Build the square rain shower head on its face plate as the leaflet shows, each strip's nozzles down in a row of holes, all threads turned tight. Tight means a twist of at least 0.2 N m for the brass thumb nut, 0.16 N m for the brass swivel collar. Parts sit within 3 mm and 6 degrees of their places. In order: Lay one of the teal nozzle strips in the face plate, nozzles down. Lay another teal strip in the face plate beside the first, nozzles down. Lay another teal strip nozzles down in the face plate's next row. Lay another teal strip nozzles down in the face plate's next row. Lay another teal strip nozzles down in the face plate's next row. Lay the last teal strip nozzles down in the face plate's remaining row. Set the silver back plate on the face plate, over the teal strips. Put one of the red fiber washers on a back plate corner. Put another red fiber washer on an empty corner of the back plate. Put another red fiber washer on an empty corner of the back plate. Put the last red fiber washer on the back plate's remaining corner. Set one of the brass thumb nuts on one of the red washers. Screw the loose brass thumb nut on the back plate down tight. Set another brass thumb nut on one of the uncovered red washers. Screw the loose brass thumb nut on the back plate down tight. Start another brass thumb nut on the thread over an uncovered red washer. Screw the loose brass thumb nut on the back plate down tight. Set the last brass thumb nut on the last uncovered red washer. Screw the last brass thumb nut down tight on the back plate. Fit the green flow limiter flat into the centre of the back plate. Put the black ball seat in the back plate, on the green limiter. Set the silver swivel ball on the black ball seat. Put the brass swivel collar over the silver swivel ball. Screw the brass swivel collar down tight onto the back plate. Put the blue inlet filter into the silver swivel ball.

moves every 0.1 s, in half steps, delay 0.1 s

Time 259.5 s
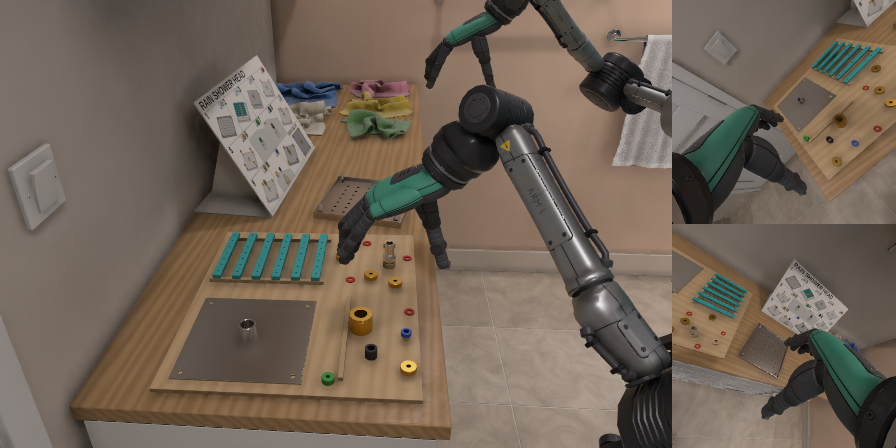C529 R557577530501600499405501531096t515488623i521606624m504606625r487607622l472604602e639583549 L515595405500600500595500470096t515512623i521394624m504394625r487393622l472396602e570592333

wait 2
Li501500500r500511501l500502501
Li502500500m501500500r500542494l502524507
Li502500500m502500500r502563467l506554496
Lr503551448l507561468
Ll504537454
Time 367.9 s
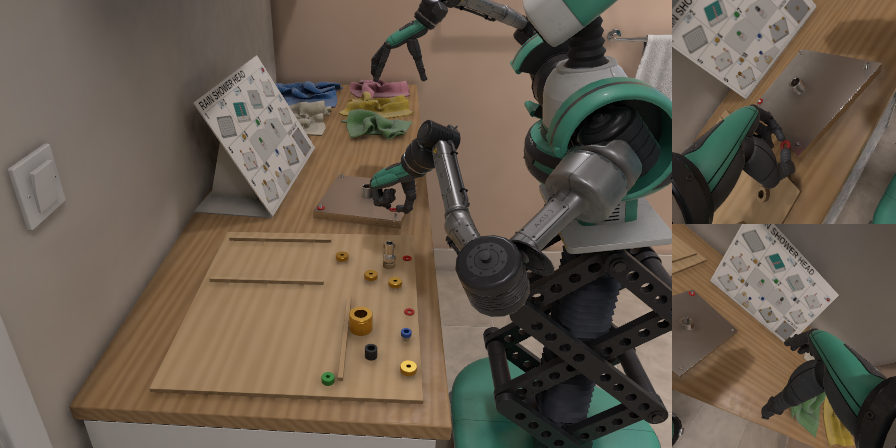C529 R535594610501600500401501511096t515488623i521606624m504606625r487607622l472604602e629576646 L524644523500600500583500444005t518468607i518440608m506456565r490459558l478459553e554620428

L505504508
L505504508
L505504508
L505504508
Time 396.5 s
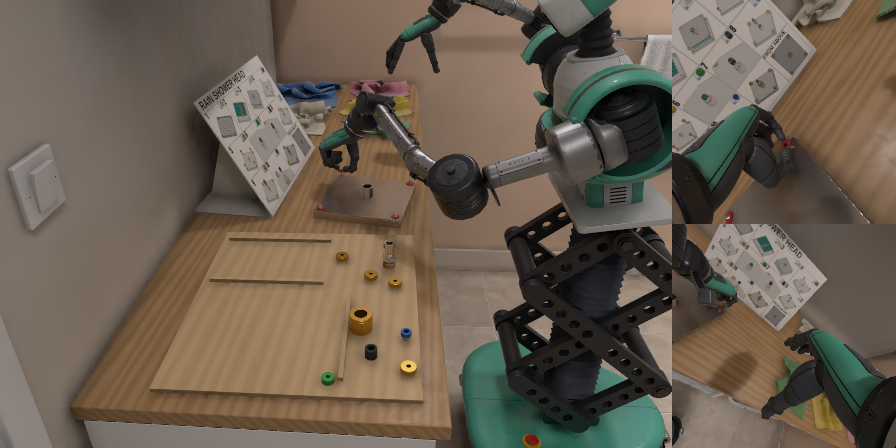C529 R546594628501600500400501510096t515488623i521606624m504606625r487607622l472604602e639576664 L496646579500600500583500444005t518468606i519440608m507455564r490459558l478459553e551613489

L500510500
L500510500t501497499i500504498r499499499
L500508500
L500510500
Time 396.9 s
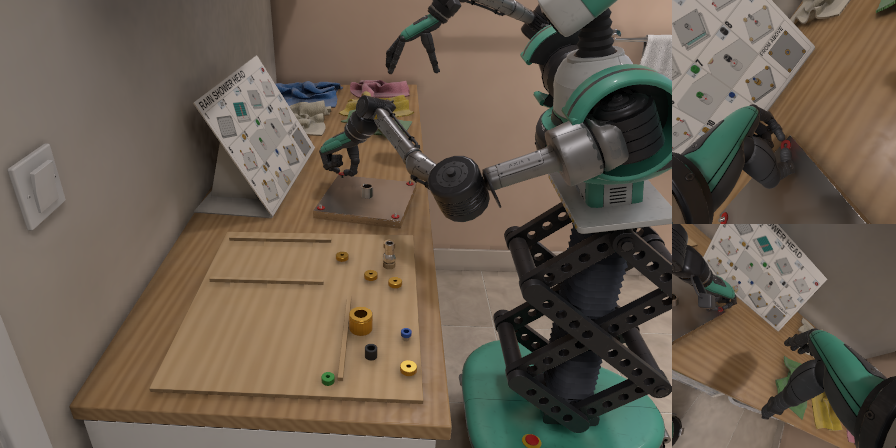C529 R546594628501600500400501510096t515488623i521606624m504606625r487607622l472604602e639576664 L496648579500600500583500444005t518468607i518440608m507455564r490458557l478459553e552614489

L500510500
L500510500
L500510500
L502508501
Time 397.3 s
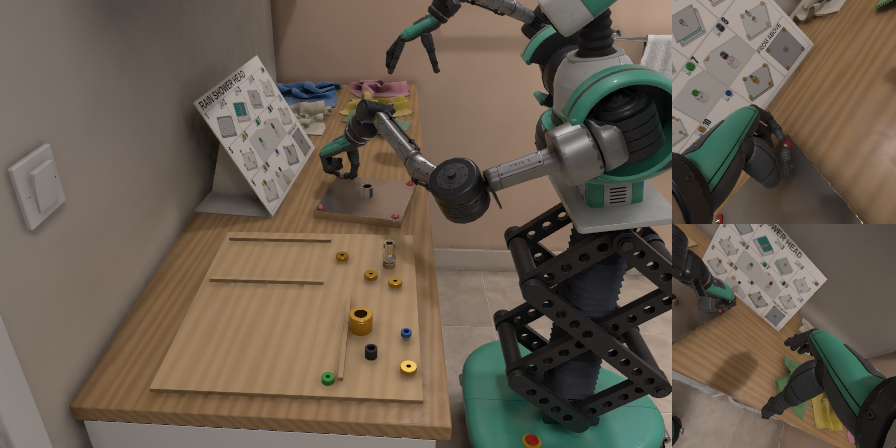C529 R546594627501600500400501510096t515488623i521606624m504606625r487607622l472604602e639576664 L496650579500600500583500444005t518468607i518440608m507455564r490458557l478459553e552615489

L501498498
hold
hold
L500500500
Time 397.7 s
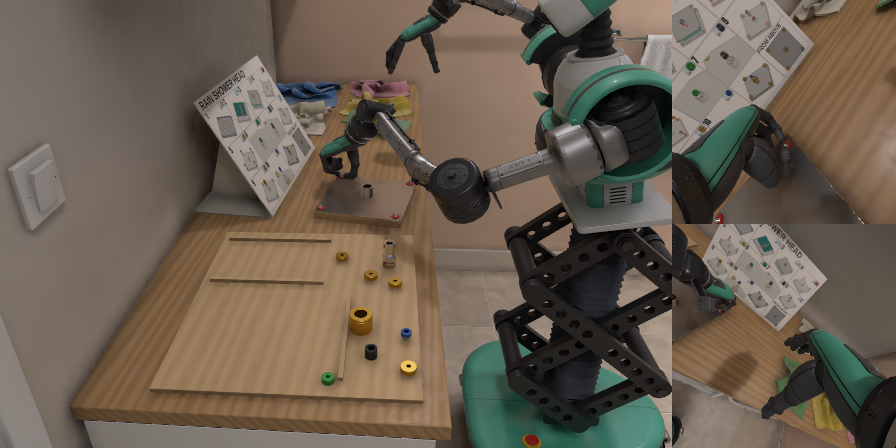C529 R546594628501600500400501510096t515488623i521606624m504606625r487607622l472604602e639576664 L496650579500600500583500444005t518468607i518440608m507455564r490458557l478459553e552615489

hold
hold
Lt500498499i500502499
Lt500499500i500501500
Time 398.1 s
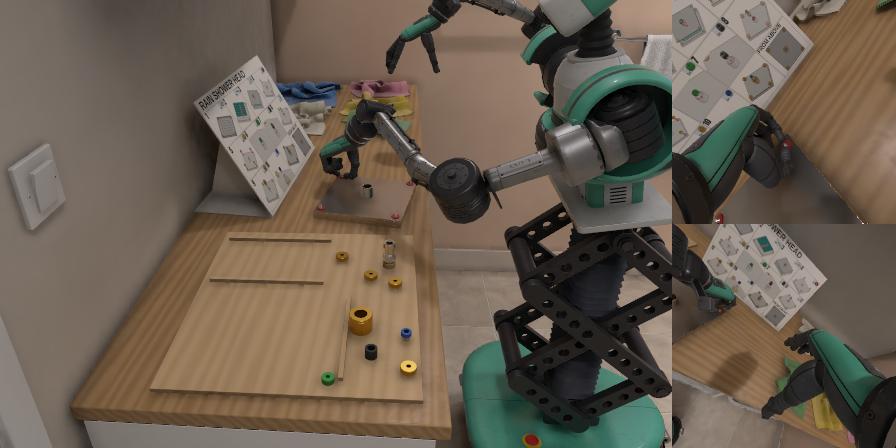C529 R546594628501600500400501510096t515488623i521606624m504606625r487607622l472604602e639576664 L496650579500600500583500444005t518468607i518440608m507455564r490458557l478459553e552615489

Lt500501500i500499500
Lt500502500i500498500
Lt500503500i500497500
Lt499505500i499494500m500501504r500501502l500500502
Lt499503500m500501507r500501504
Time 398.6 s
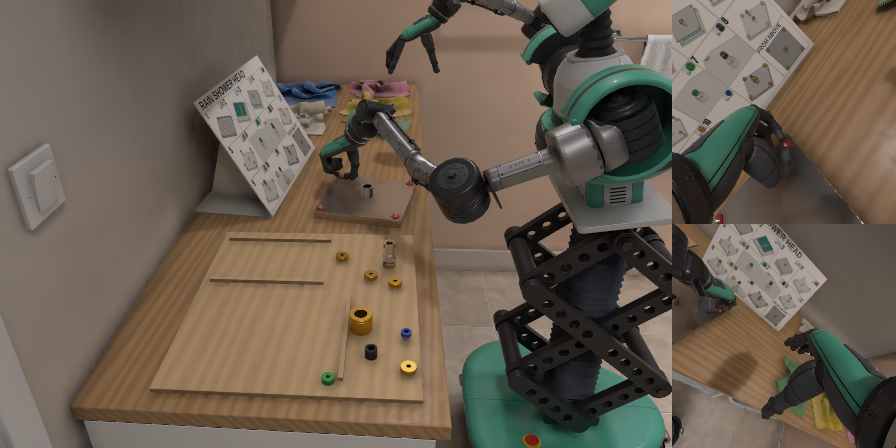C529 R546594628501600500400501510096t515488623i521606624m504606625r487607622l472604602e639576664 L496650579500600500583500444008t518470607i518438608m507455564r490458557l478459553e552615489

Lm500501507l501503503
Lm500500505l501502503
Lm500500503r500500502l501501503
L500494500r500500502
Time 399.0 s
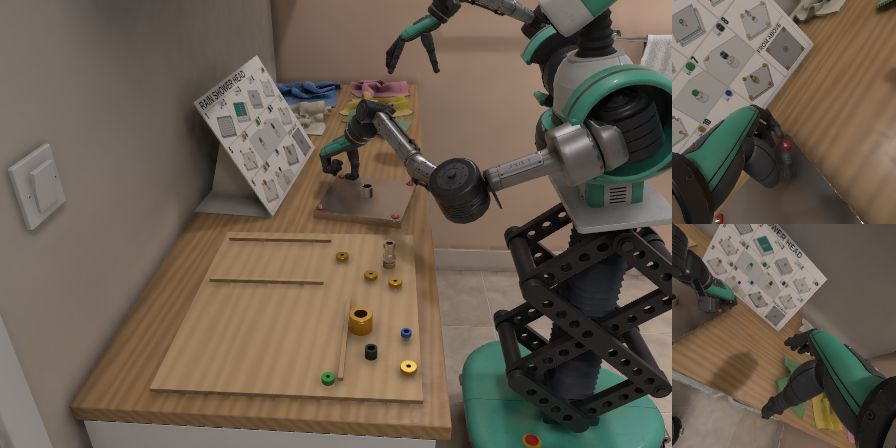C529 R546594628501600500400501510096t515488623i521606624m504606625r487607622l472604602e639576664 L496650579500600500583500444013t517473607i517434608m507456572r490459561l479461556e552615489

L500482500m500500502r500500502l500500502
L502470501r500500502l500500502
L502464501r500500502
L501464498
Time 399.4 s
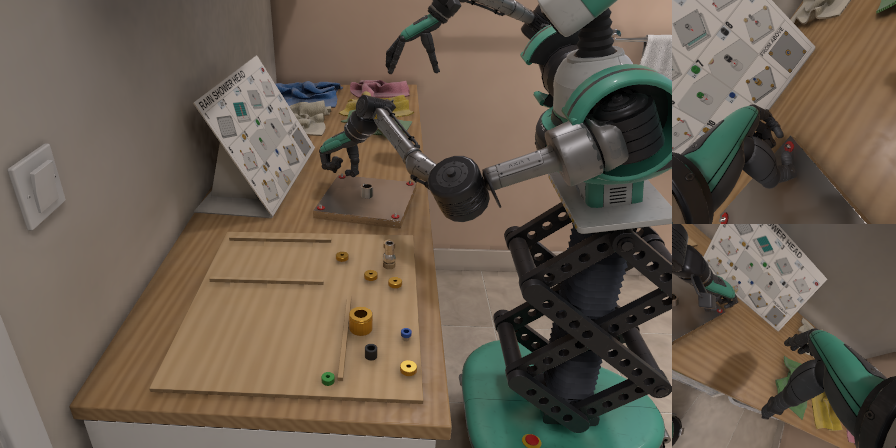C529 R546594628501600500400501510096t515488623i521606624m504606625r487607622l472604602e639576664 L496647579500600500583500444013t517473607i517433608m507456574r490459564l478461558e552614489

L501468498r500501501
L500478500r500501501
L500488500
hold
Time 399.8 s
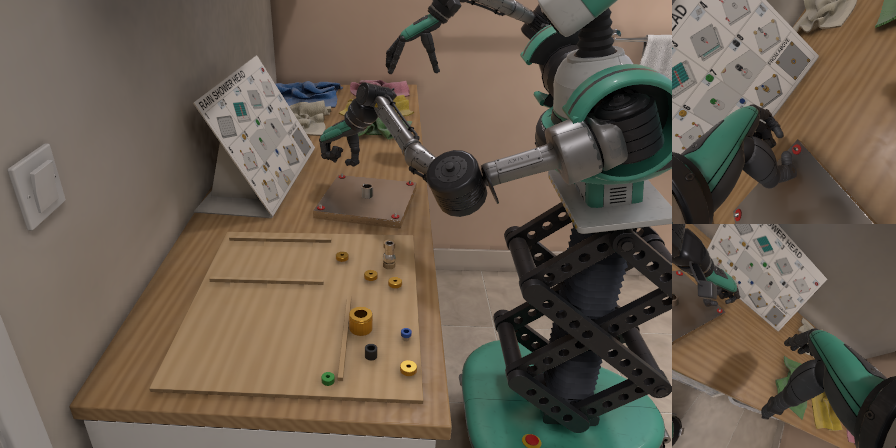C529 R546594628501600500400501510096t515488623i521606624m504606625r487607622l472604602e639576664 L497640579500600500583500444013t517473607i517433608m507456574r490460566l478461559e551611490

hold
hold
Lt500502503i500497505m499500503
Lt501511512i500485514m499497519
Lt502526517i502472516m498476541
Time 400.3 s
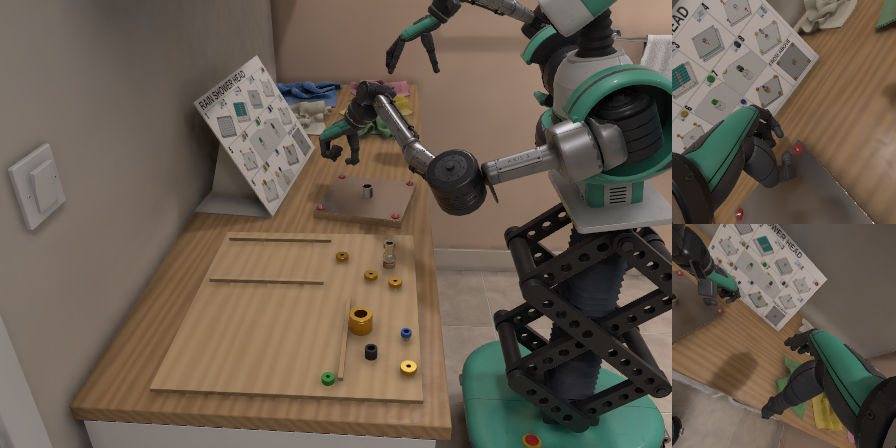C529 R546594628501600500400501510096t515488623i521606624m504606625r487607622l472604602e639576664 L497640579500600500583500444015t517474609i517431611m506457577r490460566l478461559e551611490

Lt500531513i504468510m499453544
Lt499528504i505477502m500442529
Lt497515499i505490499m502464510
Lt497507499m502480501
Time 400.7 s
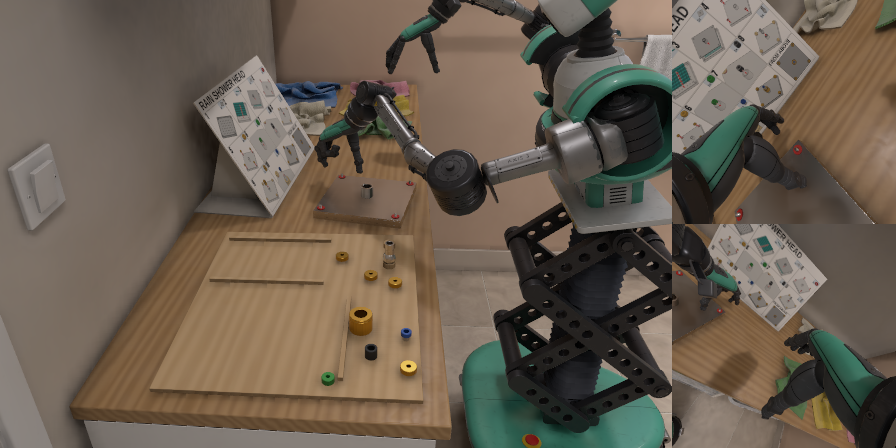C529 R546594628501600500400501510096t515488623i521606624m504606625r487607622l472604602e639576664 L497640579500600500583500444096t517510624i522395624m505401626r490460566l478461559e551611490

Li502499500
hold
hold
L500484481t500493502i500502501m500502500
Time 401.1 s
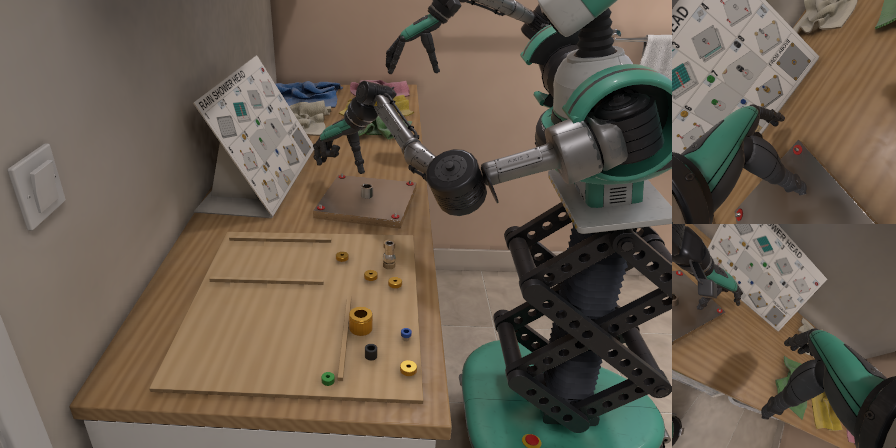C529 R546594628501600500400501510096t515488623i521606624m504606625r487607622l472604602e639576664 L497640579500600500583500444096t515512623i524394624m507394625r490460566l478461559e551611490

L500466458t500488501i500507501m500508500
L499452436t500485501i500512501m500512500
L501446421t500489500i500512500m500512500
L501448412t500489500i500511500m500512500e499486427
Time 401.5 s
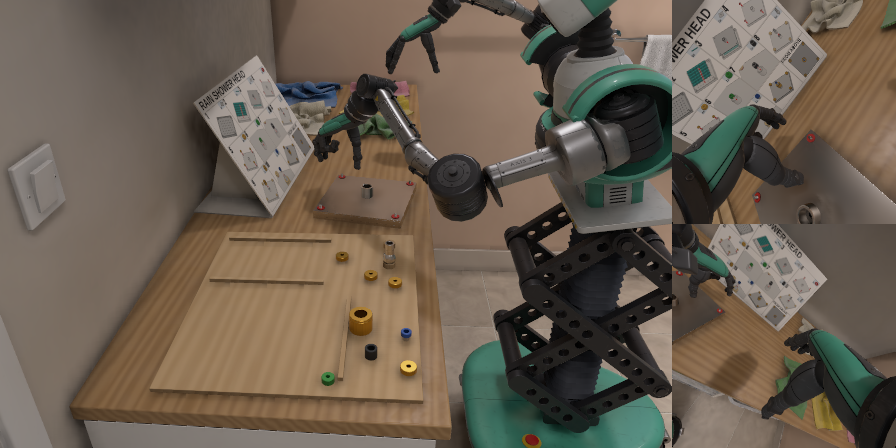C529 R546594628501600500400501510096t515488623i521606624m504606625r487607622l472604602e639576664 L497630567499600500583501444076t515497625i524406626m507405625r490460566l478461559e550610479

L500452407t500488500i500511500m500512500
L499460404t500487500i500512500m500512500
L500470402t500489500i500511500m500512500
L501482398t500491500i500512500m500512500
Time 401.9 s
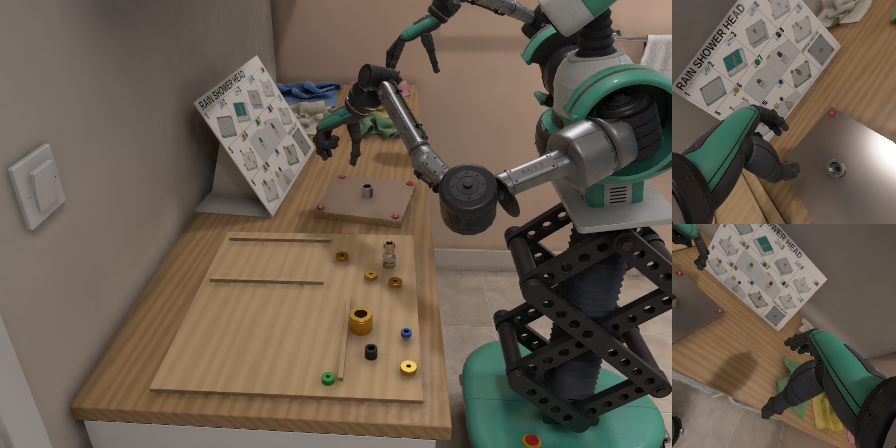C529 R546594628501600499400501510096t515488623i521606624m504606625r487607622l472604602e639576664 L497622546499600500583501444047t515483625i524421625m506420626r490460566l478461559e552608463

L500492395t500501500i500501500m500501500
L500504395t500495499i500503499m500503499r500500499l501500499
L499514397t500498500i500504500m500505500r500500501l501500500
L500528400t500496500i500505500m500505500e548502424
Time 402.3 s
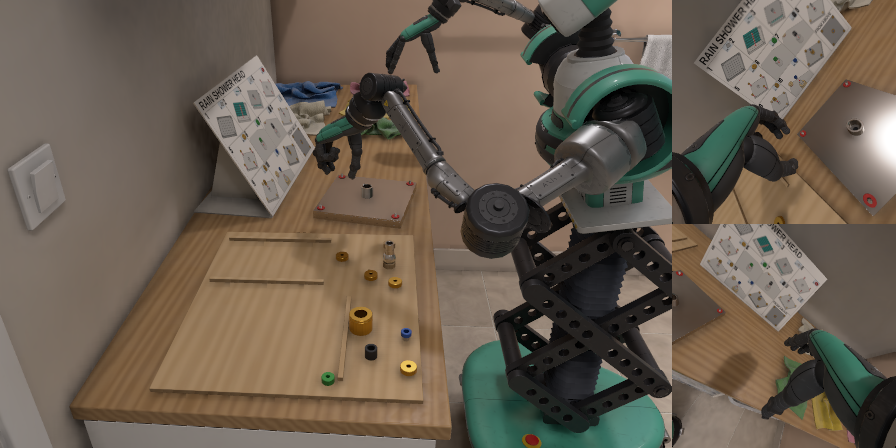C529 R546594627501600499400501510096t515488623i521606624m504606625r487607622l472604602e639576664 L497622523499600500583501444036t515478624i524427625m506427625r490460565l479461559e560610446

L499536404t500498500i500504500m500504500r500500501l500500501e553500427
L500544407t500495499r500500499
L500550411501502498500t500499500r500500499
L499556416t500497500i500502500m500502500l500500499
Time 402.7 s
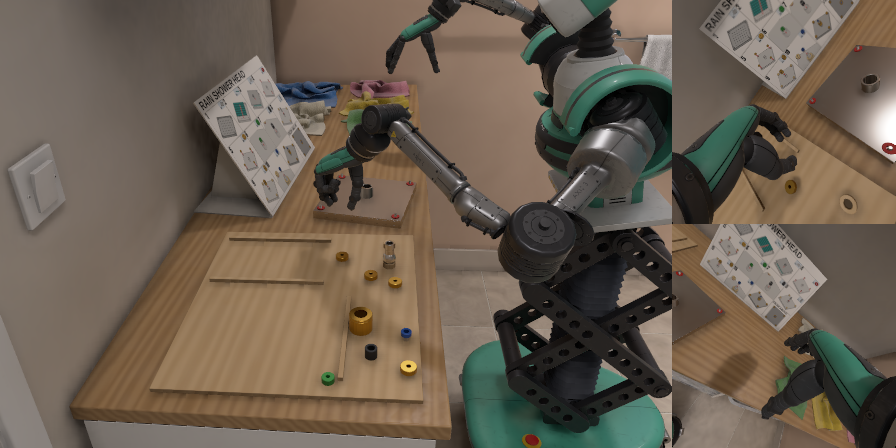C529 R546594627500600500400501510096t515488623i521606624m504606625r487607622l472604602e639576664 L497631503500600501583500444029t515475624i524430625m506431625r490460566l479461560e573610431

L500554423t500501500i500501500m500501500r500500501l500499500
L500544442t500501500m500499500
L500532461m500499500
L501518479
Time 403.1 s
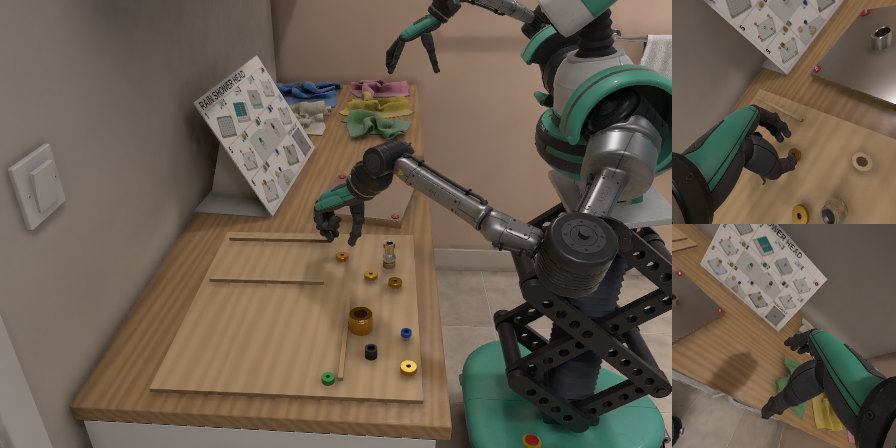C529 R546594627501600500400501510096t515488623i521606624m504606625r487607622l472604602e639576664 L497641489500600501582500443029t515475624i524431625m506431625r490460566l478460560e582609424

Ll500501500
hold
hold
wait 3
L500510500
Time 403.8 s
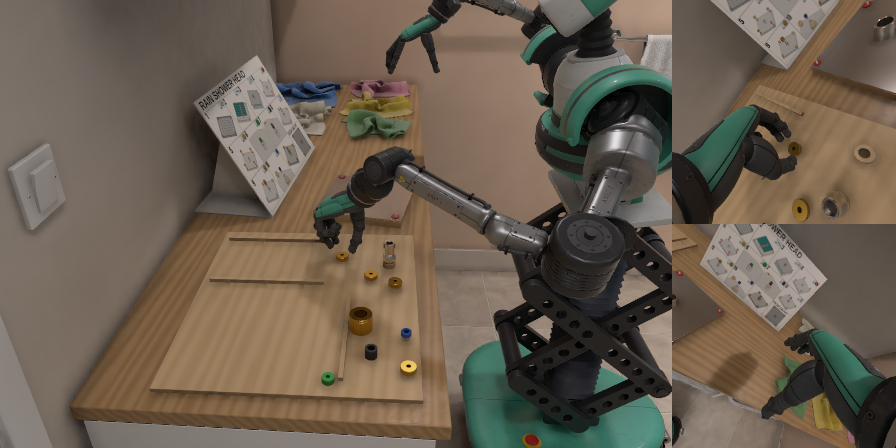C529 R546594627501600500400501510096t515488623i521606624m504606625r487607622l472604602e639576664 L497642488500600501583500444029t515476624i524431625m506431625r490460567l478461560e582609424

L500518500
L500520500
L500516500
L501516498
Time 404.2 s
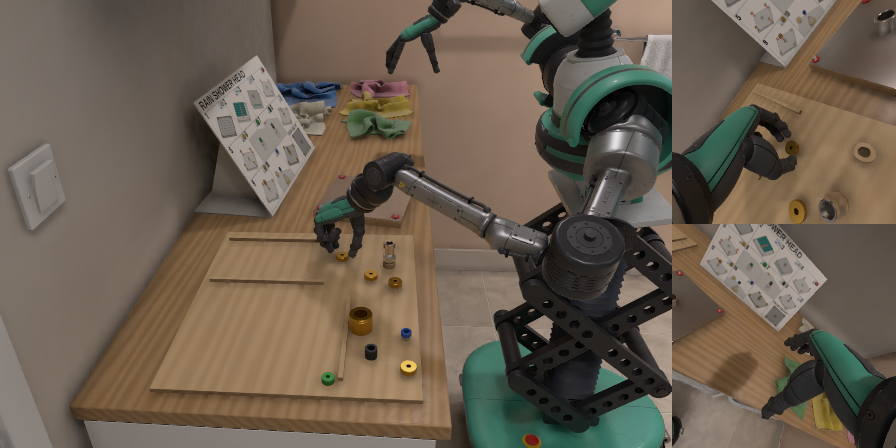C529 R546594627501600500400501510096t515488623i521606624m504606625r487607622l472604602e639576664 L497645489500600501582500443029t515476624i524431625m506431625r490460567l478461560e583610424

L501514498
hold
hold
Lt500498500i500502500m500503500
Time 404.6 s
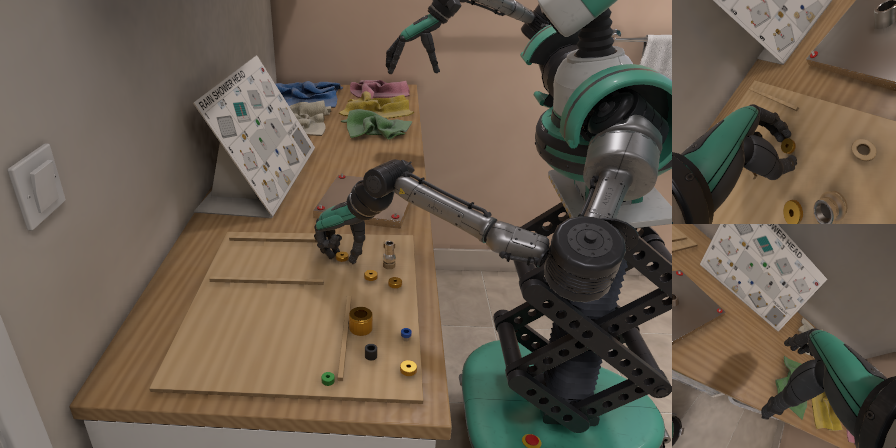C529 R546594627501600500400501510096t515488623i521606624m504606625r487607622l472604602e639576664 L497648488500600501582500443029t515476624i524431625m506431625r490460567l478461560e583611424

Lt500496500i500504500m500505500
Lt500496500i500504500m500505500
Lt500496500i500504500m500505500
Lt500496500i500504500m500505500
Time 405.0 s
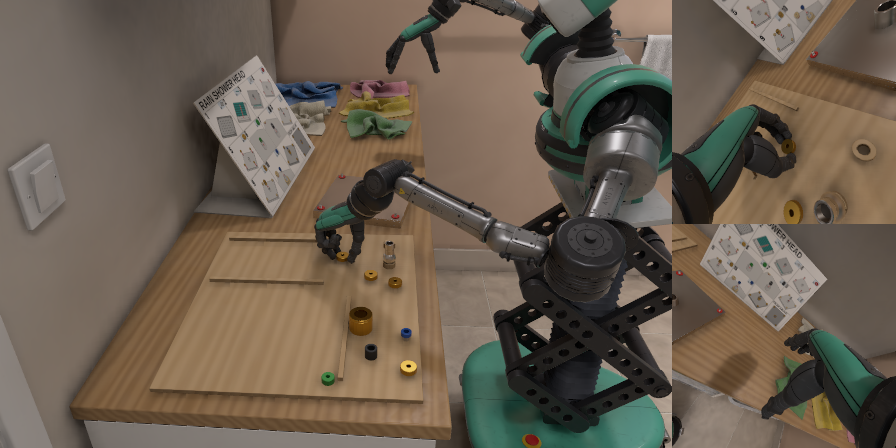C529 R546594628501600500400501510096t515488623i521606624m504606625r487607622l472604602e639576664 L497648488500600501582500443022t515472624i524435625m506435625r490460567l478461560e583611424

Lt500501500i500505500m500501500
Lt500496499i499501499m500502499r500500499
Lt501490497i499503499m500504498r500500497l501499498
Lt501486497i499503499m500505498l501499497
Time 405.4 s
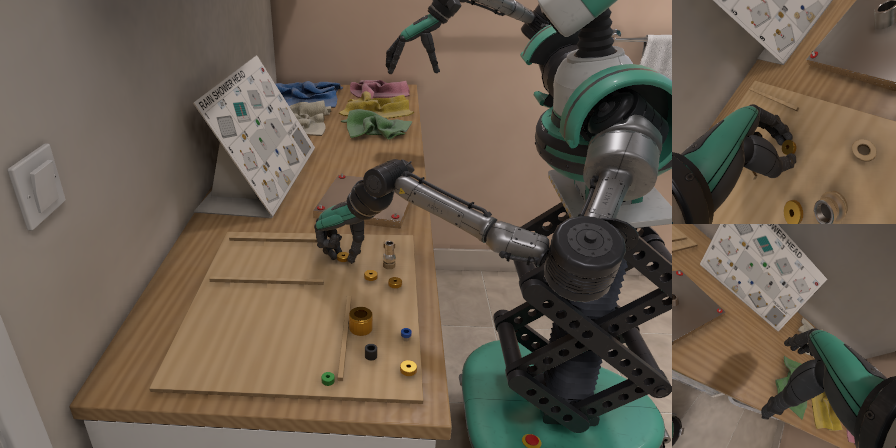C529 R546594628501600500400501510096t515488623i521606624m504606625r487607622l472604602e639576664 L497648488500600501582500443019t515471624i524437625m507437625r490460566l478461559e583611424

Lt501490498m500504499r500500497
Li499506498m499505498r500500497l501500497
Lr500500497
Lt501490497r500500497l501500498
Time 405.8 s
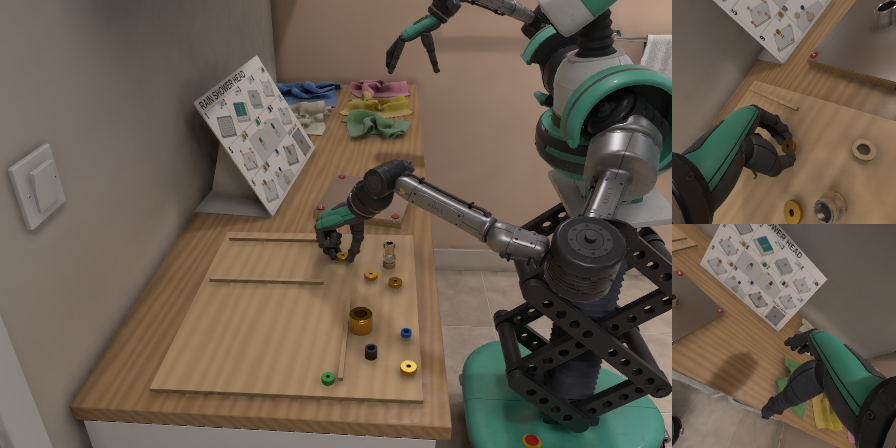C529 R546594627501600500400501510096t515488623i521606624m504606625r487607622l472604602e639576664 L497648488500600501582500443018t515470624i524437625m506438625r490460562l479460555e583611424

L500498500r500500497l500500498
L501486503500498500500l500500498
L500474504499496502500r500499497l500500498
L497466512499490502500t500490497l500499498
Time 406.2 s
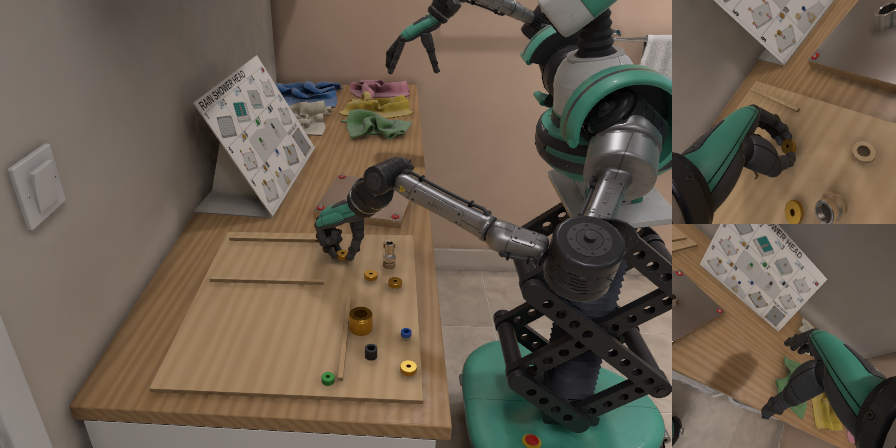C529 R546594627501600500400501510096t515488623i521606624m504606625r487607622l472604602e639576664 L497645489500600500583500445018t515470624i524437625m506438625r490460559l479460553e583610424

L497462521500480500500
L493456531500472500500
L492450537498468499500t501489497r500499499l500499499
L490450543498468499500t502487497i499507498m500506498
